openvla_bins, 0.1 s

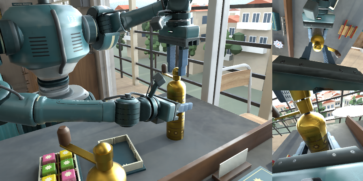R 135 39 641, 75 -6 66, 65 25 -72, 54. L 114 -59 590, 4 93 37, -51 -30 80, 34. Base. Camera 382, -4 -93 -36

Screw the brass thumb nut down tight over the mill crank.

128 128 128 128 128 128 97 128 128 128 126 87 112 79 128 128 128
